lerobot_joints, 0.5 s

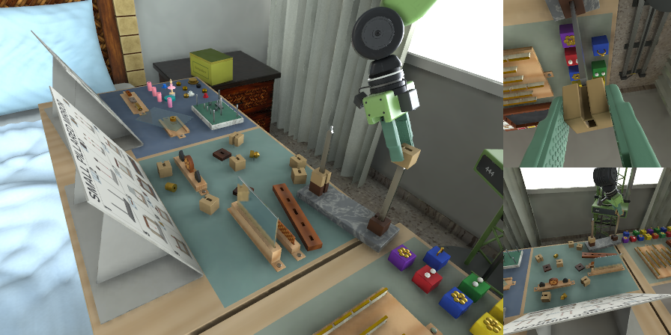R joints -6 25 120 30 58 -145, 613 158 227, -33 40 -86, -78 -63 0, 34. Torso joints 573. Base. Camera 957 686 585, -6 -80 -59, -100 4 4
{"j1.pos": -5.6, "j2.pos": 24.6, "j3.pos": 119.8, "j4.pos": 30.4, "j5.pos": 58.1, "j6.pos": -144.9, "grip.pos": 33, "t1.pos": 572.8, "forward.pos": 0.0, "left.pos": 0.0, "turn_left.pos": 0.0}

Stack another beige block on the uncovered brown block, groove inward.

{"j1.pos": -5.6, "j2.pos": 25.5, "j3.pos": 120.4, "j4.pos": 30.9, "j5.pos": 56.7, "j6.pos": -145.9, "grip.pos": 1, "t1.pos": 572.8, "forward.pos": 0.0, "left.pos": 0.1, "turn_left.pos": 0.0}
